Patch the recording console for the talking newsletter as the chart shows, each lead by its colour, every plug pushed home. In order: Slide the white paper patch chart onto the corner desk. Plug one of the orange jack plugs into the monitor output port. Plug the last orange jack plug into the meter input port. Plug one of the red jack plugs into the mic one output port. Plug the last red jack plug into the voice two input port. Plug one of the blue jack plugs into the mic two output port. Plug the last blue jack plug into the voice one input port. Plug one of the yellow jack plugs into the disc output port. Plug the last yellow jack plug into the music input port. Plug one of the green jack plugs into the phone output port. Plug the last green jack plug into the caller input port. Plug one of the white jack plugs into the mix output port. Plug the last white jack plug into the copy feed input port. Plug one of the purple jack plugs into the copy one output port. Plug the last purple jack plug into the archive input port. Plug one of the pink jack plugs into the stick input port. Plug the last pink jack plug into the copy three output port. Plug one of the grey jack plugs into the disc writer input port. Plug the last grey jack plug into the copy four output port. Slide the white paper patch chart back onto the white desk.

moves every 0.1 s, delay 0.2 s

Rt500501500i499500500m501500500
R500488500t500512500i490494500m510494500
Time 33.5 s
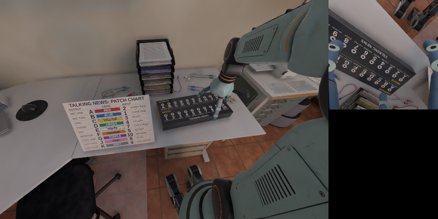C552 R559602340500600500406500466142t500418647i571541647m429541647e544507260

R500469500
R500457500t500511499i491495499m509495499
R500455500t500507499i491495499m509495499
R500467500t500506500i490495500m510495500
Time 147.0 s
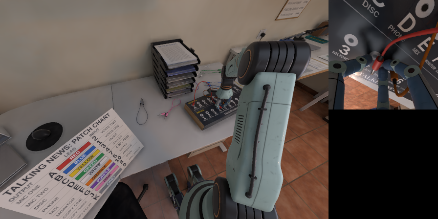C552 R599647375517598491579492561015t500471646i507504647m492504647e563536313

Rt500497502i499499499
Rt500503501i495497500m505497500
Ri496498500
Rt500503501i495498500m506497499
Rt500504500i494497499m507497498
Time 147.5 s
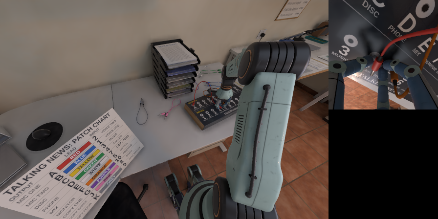C552 R599647375517598491579492561013t500472646i506503647m493503648e563536313

Rt500505500
hold
Rt500504498i492496495m511496494
Rt500507498i489495494m514494493
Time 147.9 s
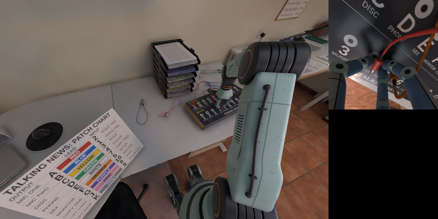C552 R599646375517598491578492561010t500474647i505502648m493502649e563536313

hold
hold
hold
Rm514495492
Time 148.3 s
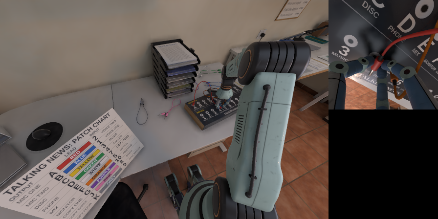C552 R599647375517598491579492561009t500474646i504501648m493501649e563536313

hold
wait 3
R502505500
R502500500
R501494500
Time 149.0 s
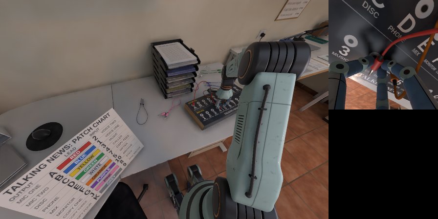C552 R599647375517598491579492561009t500474646i504501648m493501649e563536313

R501487500t500506498i489495494
R500482500t500507497i487494492m515494491
R500482500t500508497i486494492m516493491
R500486500t500509497i485493491m517492490
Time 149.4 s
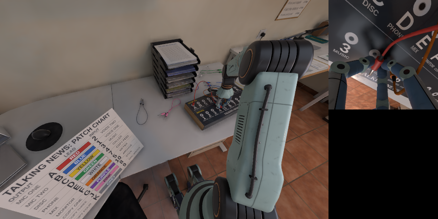C552 R599643375518598491579491561008t500475647i505501648m494501649e562534311

R500492500t500509497i484493490m519492489
Rt500510496i483492489m520491488
Rt500511496i482492488m521491487
Rt500512495i481491487m522490486
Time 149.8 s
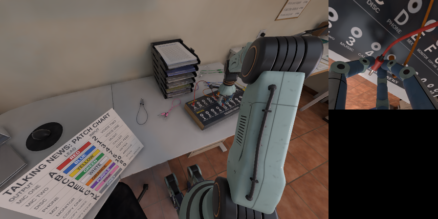C552 R599638375518598491578491561008t500476646i505501648m494501649e562533309

Rt500513495i480490486m523490485
R500498500t500514494i479490485m524489483
R500485500i478489484
R500468500t500515493i477489483m525488481
R500453500499500502500t500516493i476488482m526487480
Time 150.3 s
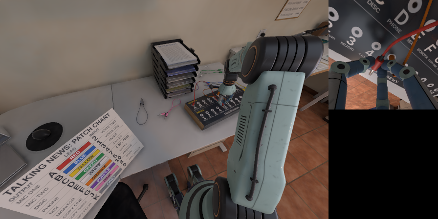C552 R599637375518598491579491561007t500476646i505500648m494501649e561532308

R499445499497498505500t500517493i475488481m527487480
R496449499493493513500m527487479
R490458497490489522500
R483471494491486528500
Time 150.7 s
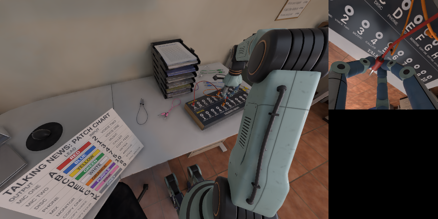C552 R598616375512599489577497564007t500476646i505500648m495501649e562528304

R477484491495486530500
R474492490499487531500
R474499490503487531500
R475504490508488530500
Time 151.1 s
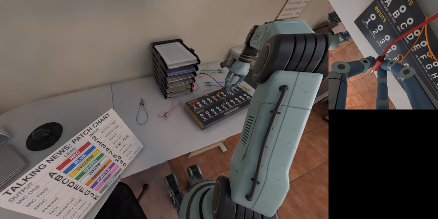C552 R589604371476595478557532576007t500477646i505501648m495501649e569531307

R476509489512490531500
R479515490515492529500
R483522492519493527500
R489529494522495525500
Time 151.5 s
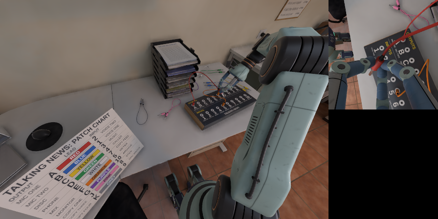C552 R578606367441579484526538589007t500477646i505501648m495501649e573531305

R496536496523497523500
R500544499519499517500
R501549500515500511500
R500546499508500506500i477494483m523494482
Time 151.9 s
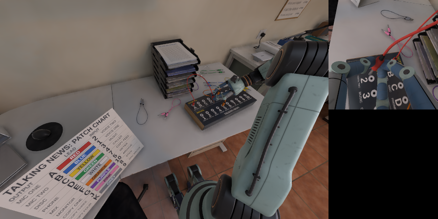C552 R573619365417556500510514599005t500478645i505500648m495499648e581538309

R500538499
R500521500t500497504i499506500m502506500
Rm502506500
Rt500498503
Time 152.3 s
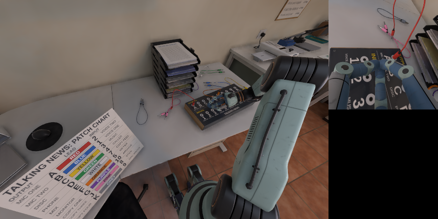C552 R573637365413549505509505600002t500486643i504496646m494496646e586547314

Rt500503501
Rt500505500
Rt500505500
Rt500505500
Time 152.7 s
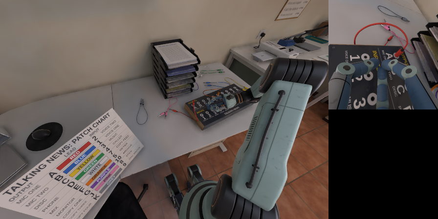C552 R573638365413549505509505600003t500485646i506502647m493502648e586547314

Rt500505500
Rt500505500
Rt500506500
Rt500504498i494497497m507497496
